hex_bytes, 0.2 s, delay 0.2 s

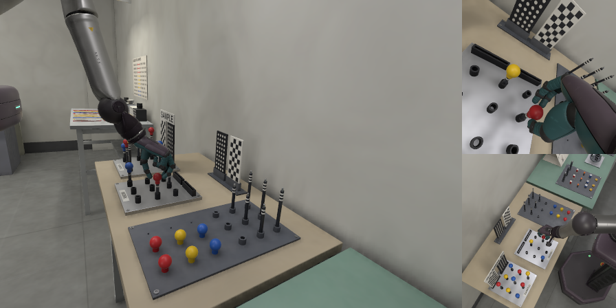R -219 290 710, 0 100 0, 92 0 38, 28, tips 15 26 124, 24 68 125, 6 69 125, -10 42 56, -22 42 51. Base. Camera 1208, 2 27 96, 100 -8 0

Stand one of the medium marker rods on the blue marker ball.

75290870F800800800BC37FF82C8008027E88018007D48008008008238067F8824800800800
